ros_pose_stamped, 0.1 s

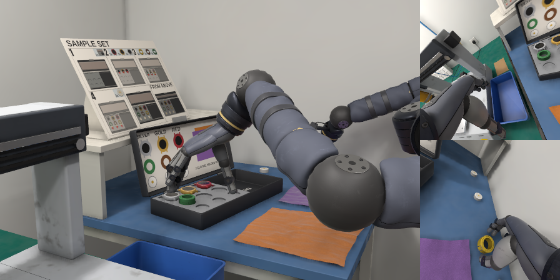R 192 -685 29, 0 0 -100, 46 -89 0, 54, tips 15 13 124, 23 82 125, 6 82 125, -10 40 66, -21 39 59. L 572 -88 165, 0 0 -100, -97 26 0, 96, tips 15 12 123, 21 -106 124, 4 -106 125, -13 -107 122, -28 -104 102. Base. Camera 584 754 432, -3 -98 -20, -100 3 0
right_pose: {position: {x: 0.1918, y: -0.6851, z: 0.0292}, orientation: {x: 0.971, y: 0.237, z: 0.001, w: 0.000}}
right_gripper: {position: 0.0540}
right_thumb: {thumb_x: 0.0151, thumb_y: 0.0130, thumb_z: 0.1243}
right_index: {index_x: 0.0232, index_y: 0.0824, index_z: 0.1255}
right_middle: {middle_x: 0.0064, middle_y: 0.0816, middle_z: 0.1254}
right_ring: {ring_x: -0.0096, ring_y: 0.0402, ring_z: 0.0656}
right_little: {little_x: -0.0212, little_y: 0.0390, little_z: 0.0592}
left_pose: {position: {x: 0.5720, y: -0.0876, z: 0.1655}, orientation: {x: 0.609, y: -0.793, z: -0.001, w: 0.001}}
left_gripper: {position: 0.0960}
left_thumb: {thumb_x: 0.0151, thumb_y: 0.0120, thumb_z: 0.1231}
left_index: {index_x: 0.0211, index_y: -0.1057, index_z: 0.1242}
left_middle: {middle_x: 0.0040, middle_y: -0.1062, middle_z: 0.1253}
left_ring: {ring_x: -0.0125, ring_y: -0.1069, ring_z: 0.1215}
left_little: {little_x: -0.0281, little_y: -0.1044, little_z: 0.1022}
base: {forward: 0.0000, left: 0.0000, turn_left: 0.000}

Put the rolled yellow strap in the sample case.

right_pose: {position: {x: 0.1926, y: -0.6859, z: 0.0225}, orientation: {x: 0.971, y: 0.237, z: 0.000, w: 0.001}}
right_gripper: {position: 0.0550}
right_thumb: {thumb_x: 0.0150, thumb_y: 0.0118, thumb_z: 0.1242}
right_index: {index_x: 0.0235, index_y: 0.0825, index_z: 0.1252}
right_ring: {ring_x: -0.0096, ring_y: 0.0399, ring_z: 0.0652}
right_little: {little_x: -0.0210, little_y: 0.0385, little_z: 0.0594}
left_pose: {position: {x: 0.5721, y: -0.0875, z: 0.1654}, orientation: {x: 0.609, y: -0.793, z: -0.001, w: 0.001}}
